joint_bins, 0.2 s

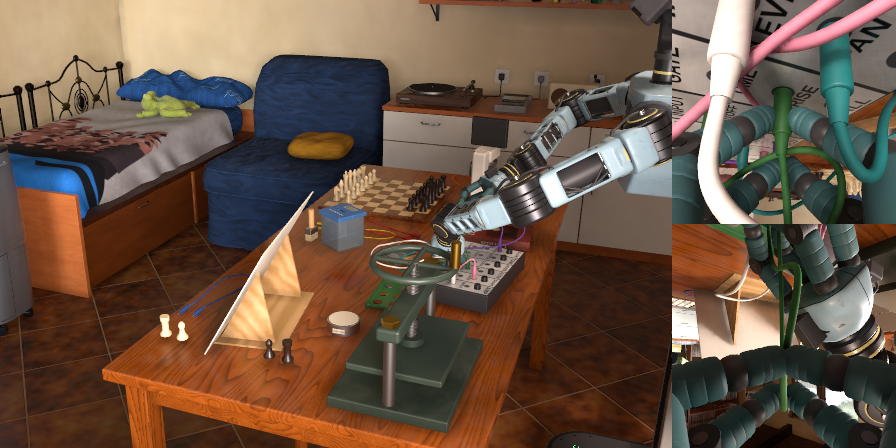R joints 67 46 -99 120 6 -35 -21, 479 3 986, 61 61 -50, -71 71 0, 0, tips 19 -5 109, 19 7 109, -19 7 129, -19 -7 129. L joints 62 31 -96 75 -72 32 37, 516 22 845, 14 -65 -74, 97 24 -3, 4, tips 18 9 129, 19 -11 130, -19 -6 132, -19 3 132. Torso joints 779. Base. Camera 124 1833 1650, 34 -87 -36, -93 -36 0

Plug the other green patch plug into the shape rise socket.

128 128 128 128 128 128 128 0 128 128 128 128 128 128 128 128 128 128 128 128 130 129 127 131 127 128 131 0 128 128 128 128 128 128 128 128 128 128 128 128 128 128 128 128
